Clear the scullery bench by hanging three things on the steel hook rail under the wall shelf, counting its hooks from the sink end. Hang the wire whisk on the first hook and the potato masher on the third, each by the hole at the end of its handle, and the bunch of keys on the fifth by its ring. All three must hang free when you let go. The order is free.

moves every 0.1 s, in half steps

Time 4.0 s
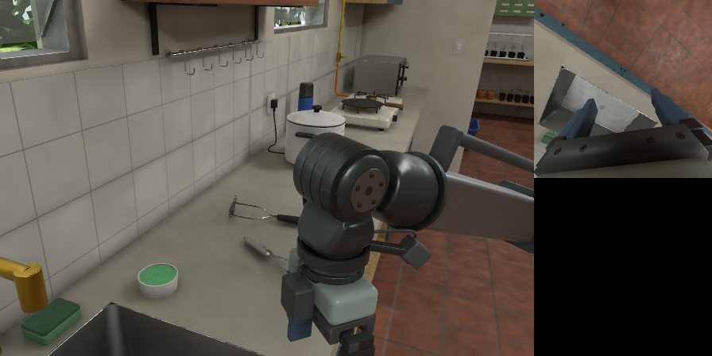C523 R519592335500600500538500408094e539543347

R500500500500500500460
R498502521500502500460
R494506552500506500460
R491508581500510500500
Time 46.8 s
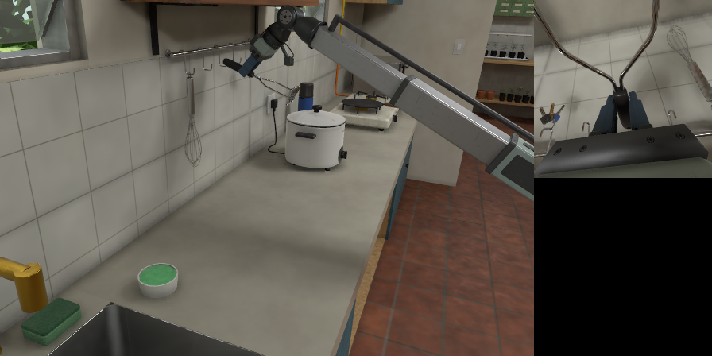C523 R483553593439575524463500407024e537520567

R500502500
hold
hold
R499504502502500504500
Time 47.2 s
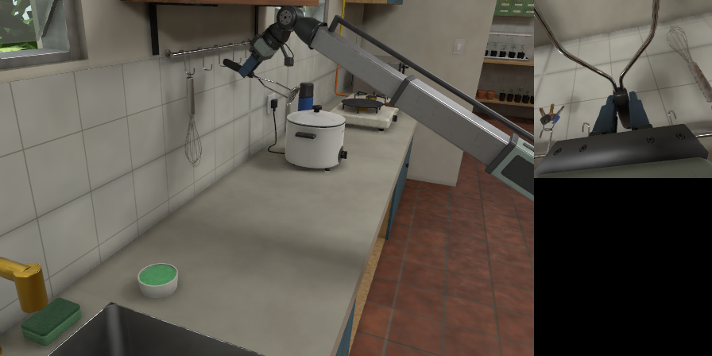C523 R483553593439575524463500407024e537520567

R496512502504500508500
R494516501505500513500
R492516502507500519500
R491516503509500523500
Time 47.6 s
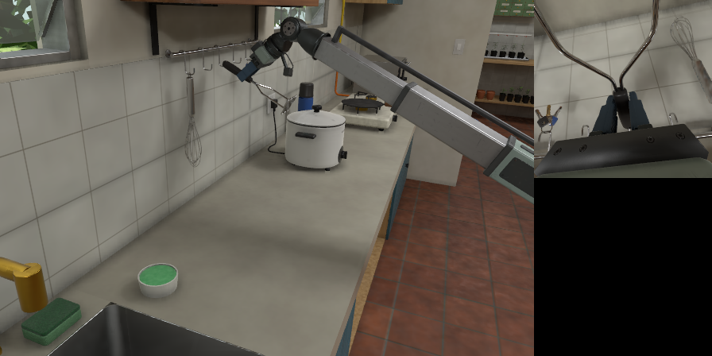C523 R481557594430566528463500407024e540527566

R489516505512500525500
R488516507511500527500
R487514505511500527500
R487512505511500527500
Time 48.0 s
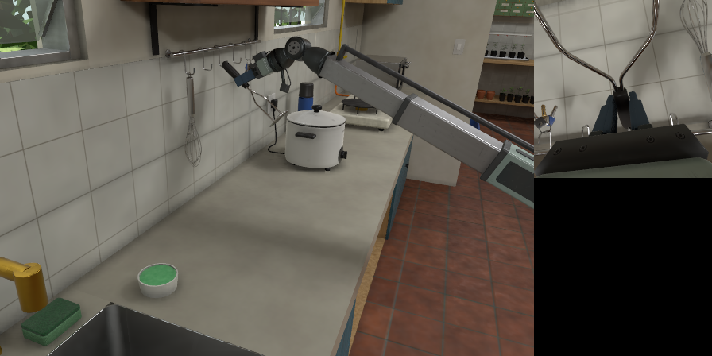C523 R478560595419548533463501407024e545540564

R487512505513500528500
R487510505513500528500
R485510504511500527500
R484510506511502527500
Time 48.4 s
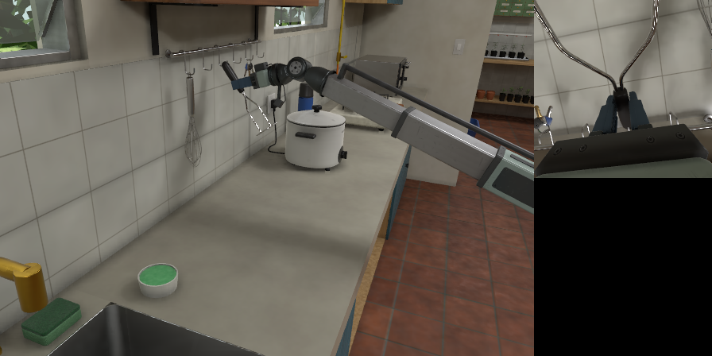C523 R475562596411526536463501407024e547553563

R484508506511504527500
R484506506512508525500
R484506506512510525500
R481506507511512522500
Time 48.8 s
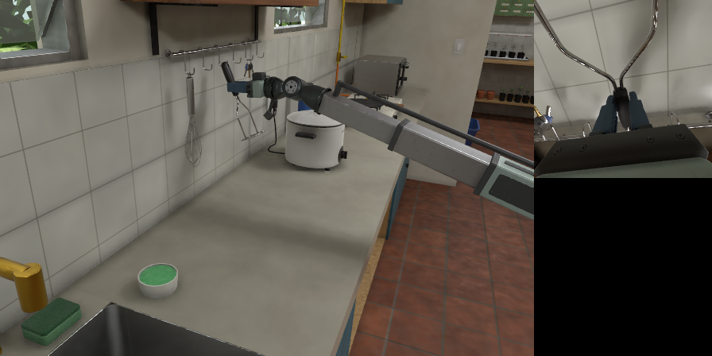C523 R472564598410507542458502409024e544566561

R483504508511510522500
R481504507515508525500
R482502509514508526500
R479504510512506525500
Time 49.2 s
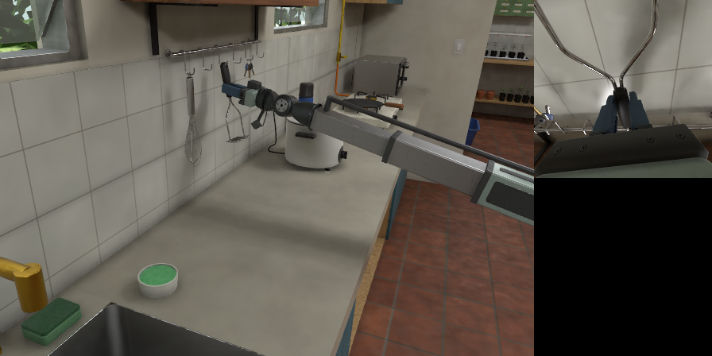C523 R467565600414484549451502413024e539578559

R481502511513504523500
R484502509513502521500
R488500507510500517525
R492502504506500509500
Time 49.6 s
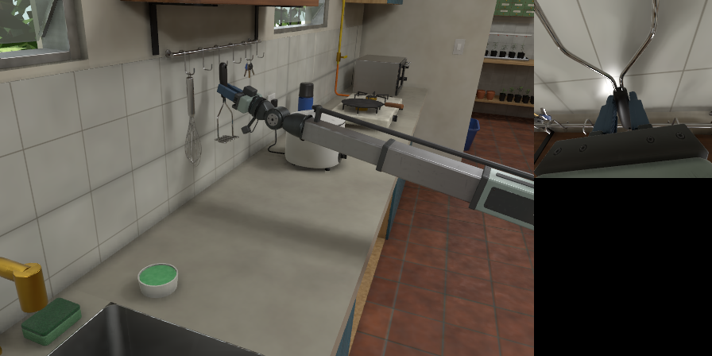C523 R464565601418468548449502414024e533587562

hold
hold
hold
hold
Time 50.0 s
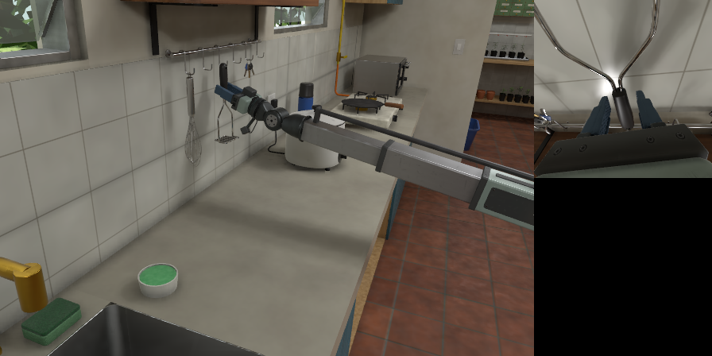C523 R464565601418468548449502414049e532588562

hold
hold
hold
hold
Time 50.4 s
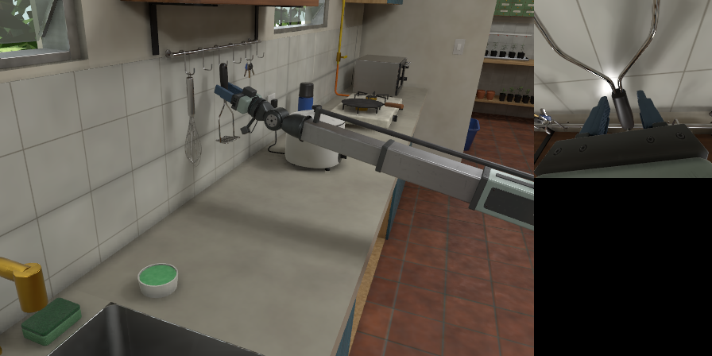C523 R464565601418468548449502414049e532588562

R517506490
R535512480
R553516471
R564518466500500500540
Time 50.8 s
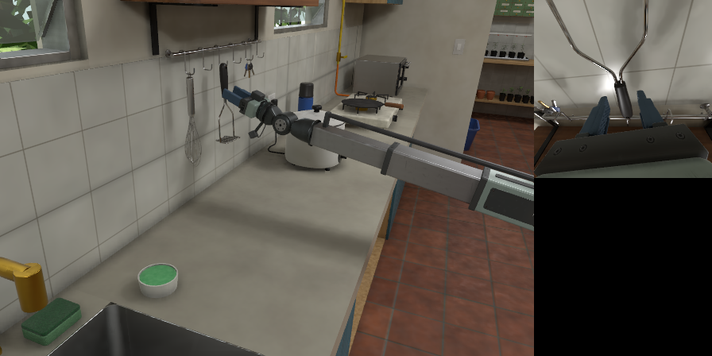C523 R471568598418468548449502414049e539590558

R572518462500500500540
R572514464500502500540
R574510466500502500540
R570506468
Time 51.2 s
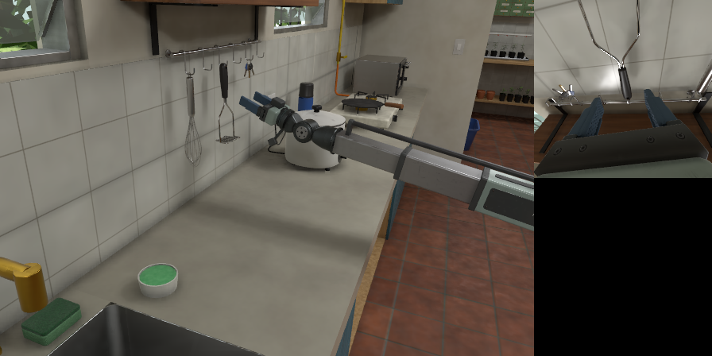C523 R489571589419468548448502414076e555593550

R560502475
R543500483
R523498491
hold
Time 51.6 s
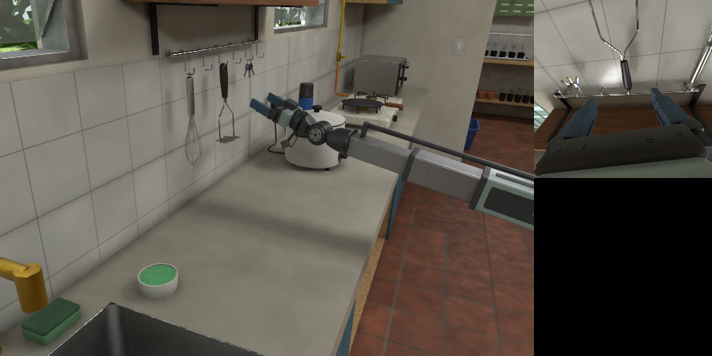C523 R497571586419468548448502414094e565593545

R500500500
hold
hold
hold
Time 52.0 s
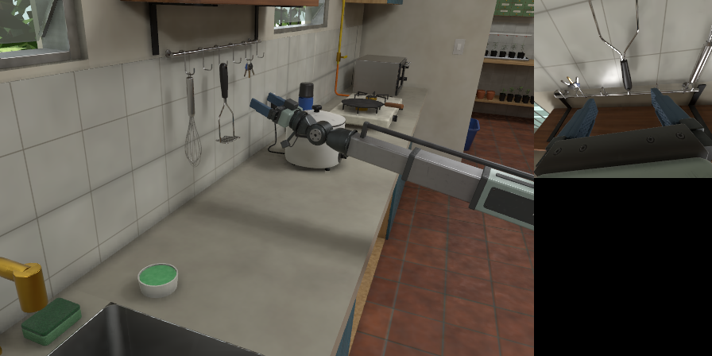C523 R497571586419468548448502414094e565593545

hold
hold
hold
hold
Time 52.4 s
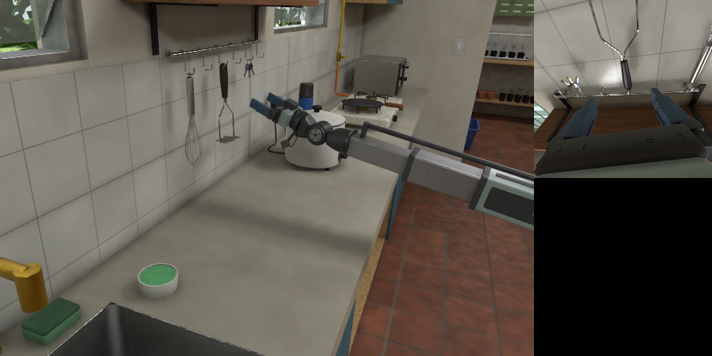C523 R497571586419468548448502414094e565593545

hold
hold
hold
hold
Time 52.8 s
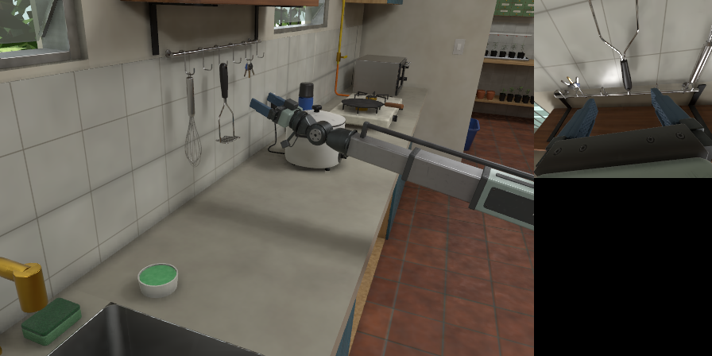C523 R497571586419468548448502414094e565593545

hold
hold
hold
hold
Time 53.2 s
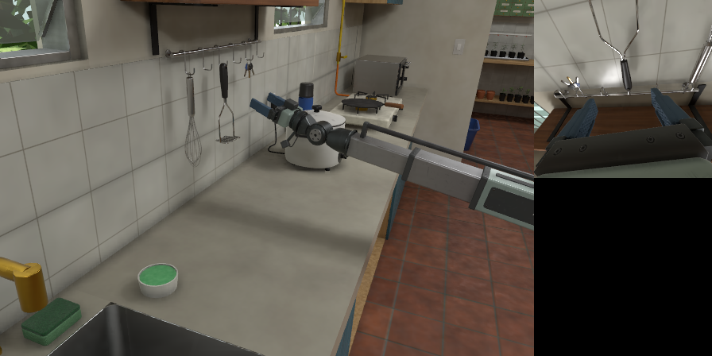C523 R497571586419468548448502414094e565593545

done
